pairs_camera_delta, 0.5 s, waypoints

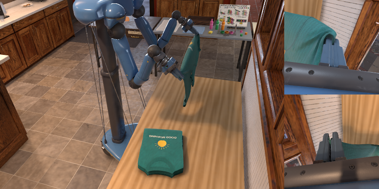R 230 -101 1386, 73 67 11, -60 56 57, 7. L 450 -508 1935, 78 59 22, 59 -56 -58, 3. Base. Camera 2034, -4 -81 -58

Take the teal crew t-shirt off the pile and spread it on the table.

R: position x=-1 y=+0 z=+0 rotation rx=-0.2 ry=+0.3 rz=+0.0 grip=-2 | L: position x=+0 y=+0 z=+1 rotation rx=+0.1 ry=+0.0 rz=-0.1 grip=-3 | base forward=+0 left=+0 turn_left=+0.0
